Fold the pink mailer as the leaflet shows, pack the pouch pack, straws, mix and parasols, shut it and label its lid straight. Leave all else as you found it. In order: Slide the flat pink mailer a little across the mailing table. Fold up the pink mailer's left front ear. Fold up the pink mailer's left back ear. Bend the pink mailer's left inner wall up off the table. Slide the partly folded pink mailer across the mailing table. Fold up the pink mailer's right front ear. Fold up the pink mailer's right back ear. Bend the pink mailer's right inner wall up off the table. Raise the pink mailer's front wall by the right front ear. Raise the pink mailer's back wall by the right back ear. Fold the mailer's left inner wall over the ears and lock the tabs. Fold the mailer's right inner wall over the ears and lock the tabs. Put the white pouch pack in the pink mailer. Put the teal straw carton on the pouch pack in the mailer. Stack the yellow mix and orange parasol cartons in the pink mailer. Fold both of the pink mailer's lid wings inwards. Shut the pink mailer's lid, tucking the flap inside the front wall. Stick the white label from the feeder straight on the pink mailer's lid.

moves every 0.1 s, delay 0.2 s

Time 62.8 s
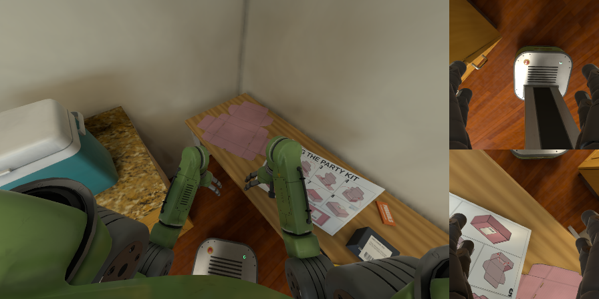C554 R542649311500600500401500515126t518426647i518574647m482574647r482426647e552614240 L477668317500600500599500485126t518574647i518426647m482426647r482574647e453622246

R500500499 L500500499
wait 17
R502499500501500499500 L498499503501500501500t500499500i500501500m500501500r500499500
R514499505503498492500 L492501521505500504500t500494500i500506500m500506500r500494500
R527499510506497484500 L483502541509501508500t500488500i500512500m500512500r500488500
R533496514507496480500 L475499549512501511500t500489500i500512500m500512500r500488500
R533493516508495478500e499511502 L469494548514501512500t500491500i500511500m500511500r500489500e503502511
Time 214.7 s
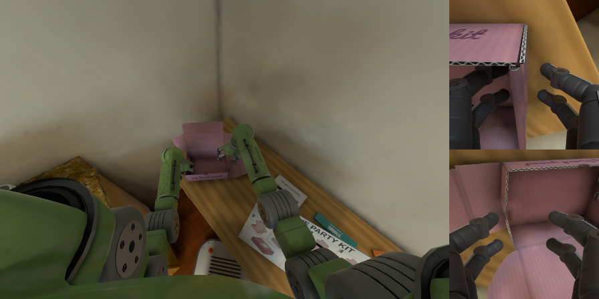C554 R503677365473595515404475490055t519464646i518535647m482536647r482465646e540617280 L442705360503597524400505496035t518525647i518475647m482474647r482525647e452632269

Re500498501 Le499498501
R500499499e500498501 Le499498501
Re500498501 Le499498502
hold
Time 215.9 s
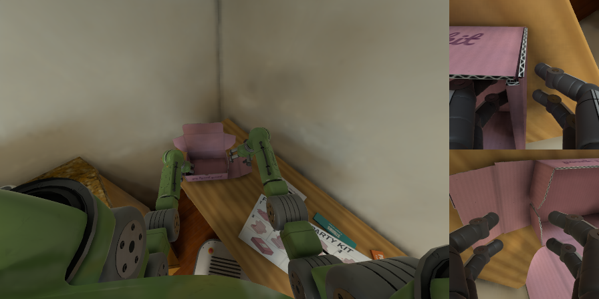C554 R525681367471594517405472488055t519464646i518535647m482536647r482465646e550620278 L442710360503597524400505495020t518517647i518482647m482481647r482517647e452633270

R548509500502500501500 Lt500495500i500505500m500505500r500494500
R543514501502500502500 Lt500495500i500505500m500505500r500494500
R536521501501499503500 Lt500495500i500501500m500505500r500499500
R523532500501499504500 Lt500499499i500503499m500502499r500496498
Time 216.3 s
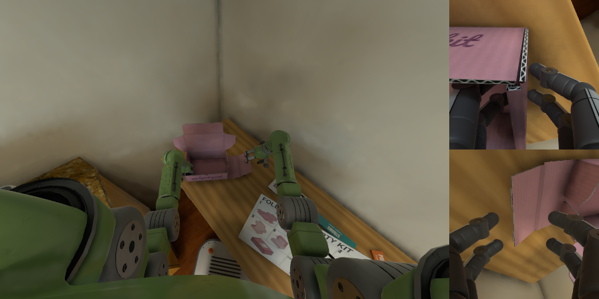C554 R546685368468593520405470487055t519464646i518535647m482536647r482465646e558622279 L442710360503597524400505495009t518511647i518486647m482487647r482511647e452633270

R508541500501499505500 Lt500490495i500516493m500515493r500483492
R494536499500499505500 Lt500481490i500529484m500527485r500470483
R484523499500499506500 Lt500476486i500536477m500535478r500463476
R472506498500498510500
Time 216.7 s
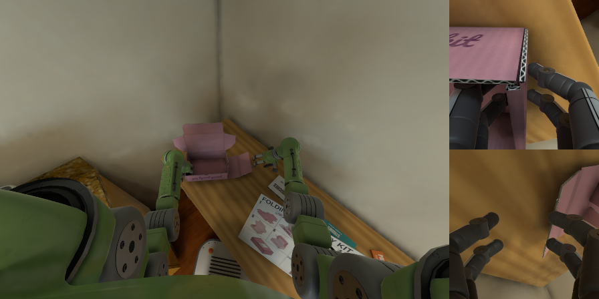C554 R553700368461590520408463485055t519464646i518535647m482536647r482465646e562624283 L442710360503597524400505495005t518509646i518488647m482489646r482510647e451633270

R462494497500496514500 Li500534478m500533479
R462488497499496514500i500506501 Li500534479
R468487498499497512500i500506501 Lr500465477
R472488498499498511500i500505501
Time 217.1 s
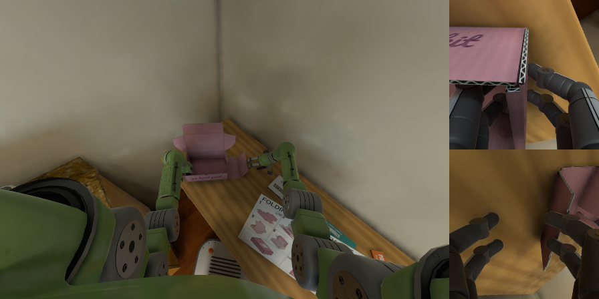C554 R541702368446582517416449481052t519464646i518533646m482536647r482465646e561624286 L442710360503597524400504495003t518508646i518489646m482490646r482509646e452633270

R474490498500498510500
R475492498500498508500
R475493497500498506500
R475494497500499504500i500501500
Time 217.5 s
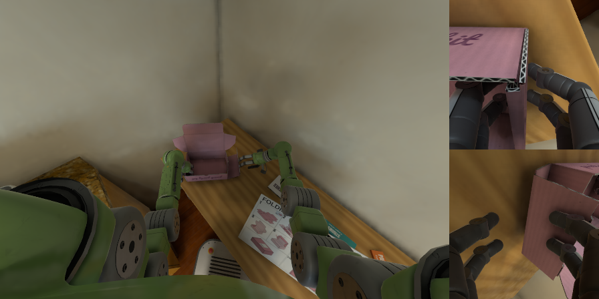C554 R529697367433573514426437479056t519464646i518536647m482536647r482465646e560623287 L442710360503597524400504495003t518508646i518489646m482490646r482509646e452633270

R474495497500499504500
R468496497
R463496497
R462497496500501498500
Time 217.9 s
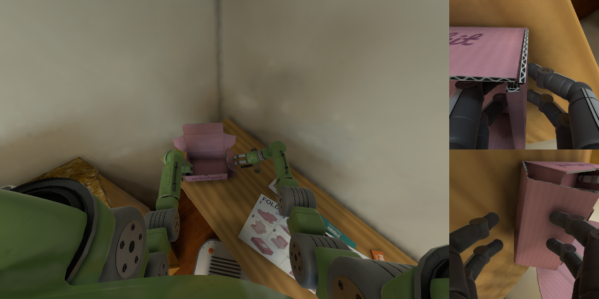C554 R518694367428569512430432478057t519464646i518537646m482536647r482465646e556623287 L442710360503597524400504495003t518508646i518489646m482490646r482509646e452633270

R465498496500501495500i500499501
R476500496501502490500
R487501497502504486500i500498500
R492503497501505484500i500498500
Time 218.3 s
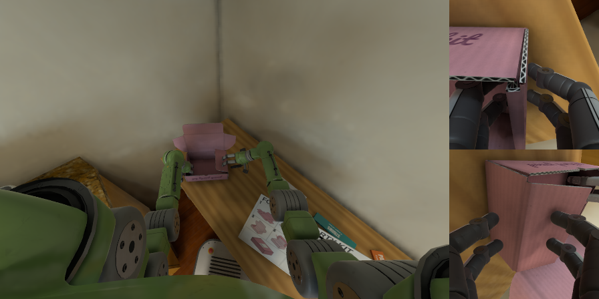C554 R503693366432572513427435479057t519464646i518537647m482536647r482465646e549624283 L442710360503597524400505495003t518508646i518489646m482490646r482509646e452633270

R493503497501504483500i500498500
R495504497501504482500
R496506497501505482500
R496507497502505482500i500499500
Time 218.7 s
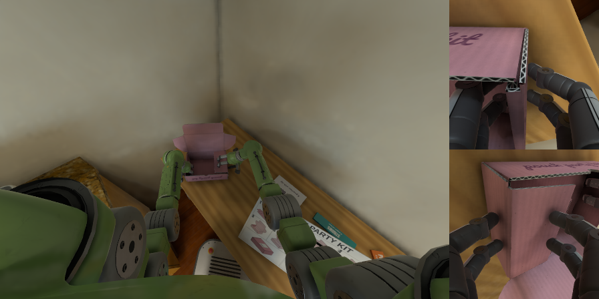C554 R500695365453586518412455483056t519464646i518536647m482536647r482465646e543624279 L442710360503597524400505495003t518508646i518489646m482490646r482509646e452633270

R497506498502504483500
R498504498501502489500
R500501499i500499500
hold
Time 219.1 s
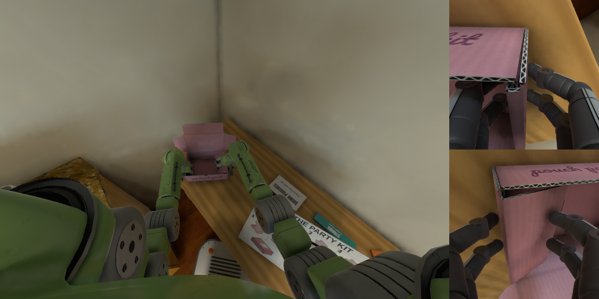C554 R499698365476595522403479488055t519464646i518536647m482536647r482465646e538623279 L443710360503597524400505495003t518508646i518489646m482490646r482509646e452633270

hold
hold
hold
L501499499
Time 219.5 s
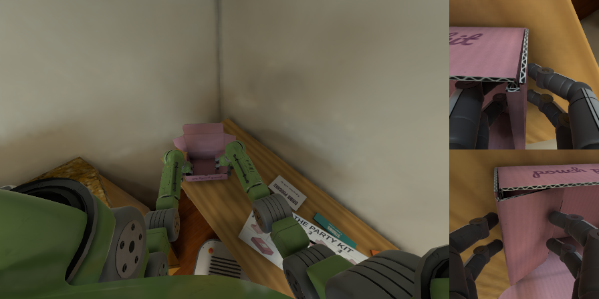C554 R499698364478595522403480488055t519464646i518536647m482536647r482465646e538623279 L443710360503597524400505495003t518508646i518489646m482490646r482509646e452633270

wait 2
R501505497501502494500t500505500m500495500r500505500
R501511496501503489500
R501513497501503489500t500505500m500495500r500505500
R502511499501503490500t500505500m500495500r500505500
R503510500501502492500t500499500m500495500r500505500 L501499499
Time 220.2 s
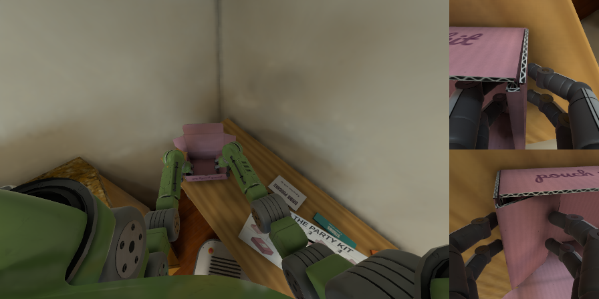C554 R499701364488596523401490491051t519468647i518536647m482532647r482468647e534623279 L442710360503597524400505495003t518508646i518489646m482490646r482509646e452633270

R503509500500501495500m500495500r500505500
R504509499m500495500r500501500
R504507499t500507499i500492499m500492498r500507498
R505506498t500509499i500491499m500492498r500508498
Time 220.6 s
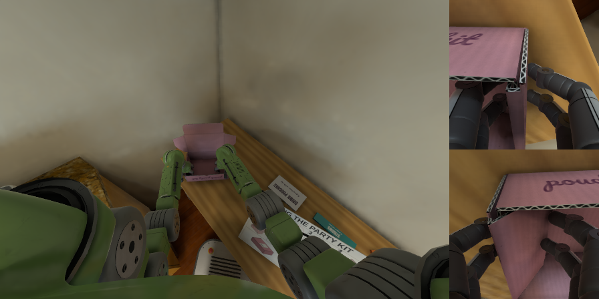C554 R501706364498597524400500493051t519468647i518535647m482527647r482473647e532622282 L443710360503597524400505495003t518508646i518489646m482490646r482509646e452633270

R505504499
R505503499t500506499i500493499m500492498r500506499
R505502499t500504499i500493499m500491498r500506499
R505502499t500504499i500492498m500490498r500506499
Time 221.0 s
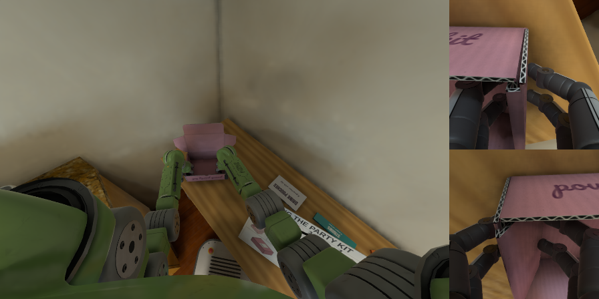C554 R502708364498597524400499493036t519476646i518528646m482524646r482479645e533623282 L443710360503597524400505495003t518508646i518489646m482490646r482509646e452633270

R505502499500500499500t500503499i500492498m500489497r500507498
R505502499t500503499i500491498m500488497r500507498
R504502498t500503499i500491497m500487496r500507497
R503501498500500501500t500503499i500490497m500487496r500507498
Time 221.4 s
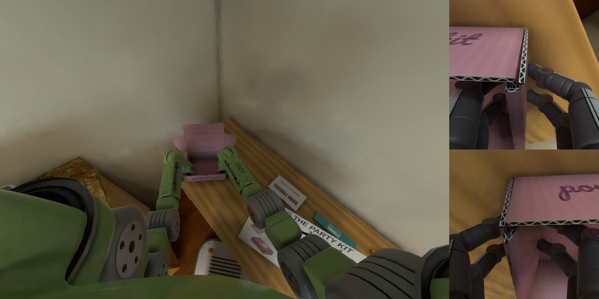C554 R503709364498597524400500493029t519481644i518526646m482522646r482483644e533623282 L443710360503597524400505495003t518508645i518489646m482490646r482508646e452633270

R503501498500500502500t500503499i500489497m500486495r500508497
R503502499500500503500t500504499i500489497m500485495r500509497
R503502499500499503500t500504499i500488497m500484495r500510497
Rt500504498i500488496m500484494r500511496
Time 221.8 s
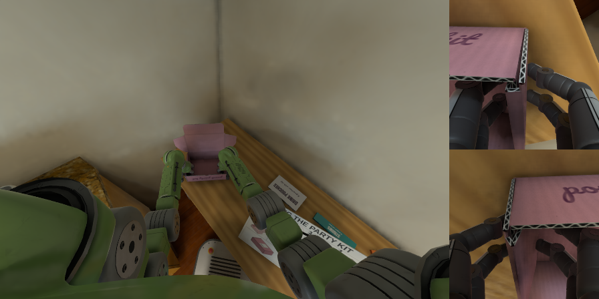C554 R503709364496597524400498493023t519483644i518522645m482520645r482485643e534624281 L443710360503597524400505495003t518508646i518489646m482490646r482508646e452633270

Rt500504498m500483493r500511496
Rt500505498i500487495m500482492r500512495
Rm500482492r500512495
Rt500505498i500488495m500482492r500513495
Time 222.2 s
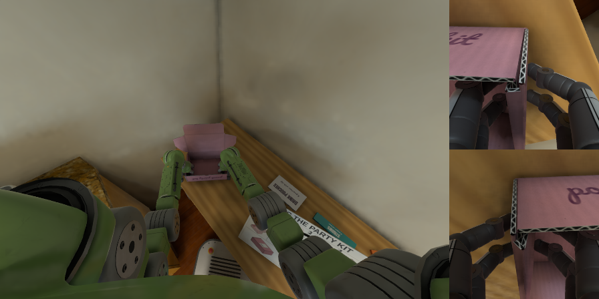C554 R504710364494597524400496492017t519486642i518519644m482517645r482487642e534624281 L443710360503597524400505495003t518508646i518489646m482490646r482508646e452633270

Rt500505498m500483492r500513495
Rt500505498i500490496m500483492r500514495
Rt500505498i500490496m500483492r500514495
Rt500506498i500489496m500482491r500515494
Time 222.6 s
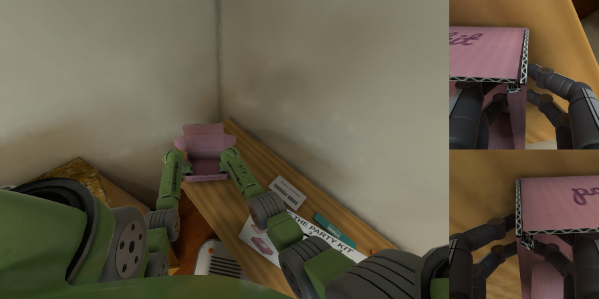C554 R504710364494597524400496492009t519489641i518514642m482513644r482489641e534624281 L443710360503597524400505495003t518508646i518489646m482490646r482509646e452633270

Ri500489495m500481490r500516493
Rt500507497i500488494m500480489r500517492
Rt500508497i500487494m500479489r500518492
Rt500505498i500491496m500482491r500514495 Lt500486493i500522489m500522489r500478488
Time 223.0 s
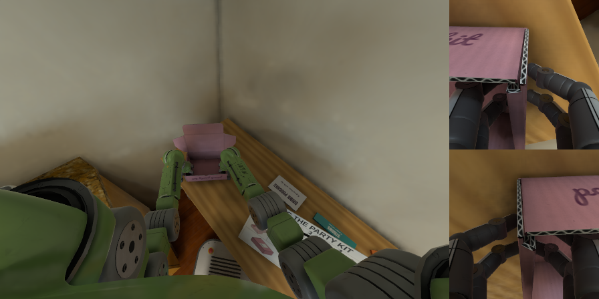C554 R504710364494597524400496492007t519489641i518513642m482512643r482490641e534624281 L443710360503597524400505495003t518508646i518489646m482490646r482509646e452633270

Rt500501500i500497499m500488494r500508498 Lt500498499i500504499m500504499r500496499
Rt500498501i500501500m500492496r500504499 Lt500501500i500499500m500499500r500501500
Rt500496502i500503501m500494497r500502500 Lt500501500i500498500m500498500r500501500
Rt500496501i500504501m500496498r500501500 L501499499t500501499r500501499
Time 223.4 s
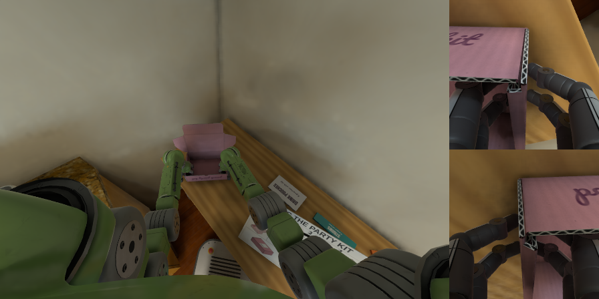C554 R504710364494597524400496492008t519489642i518513643m482512644r482490642e534624281 L443710360503597524400505495005t518510646i518489647m482489646r482510647e452633270

Rt500497501i500505501m500498499r500501500 Lt500502499i500498499m500498499r500501499
Rt500497501i500502500r500501500 Lt500507500i500493500m500493500r500508500
Rt500504500i500496499m500492498r500506499 Lt500514501i500485500m500485500r500516500
R501500498t500504500 Lt500514501i500486500r500516500
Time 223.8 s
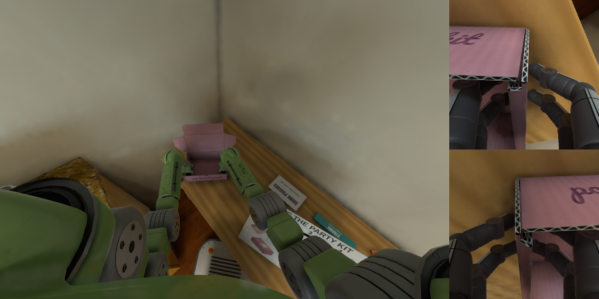C554 R504710364494597524400496492017t519485643i518517644m482514644r482488643e534624281 L443710360503597524400505495010t518512646i518486646m482486646r482512647e452633270

Ri500496500m500492498r500506500 Li500491500r500510500
Rt500501500
Ri500499500r500505499 Lt500502500
hold
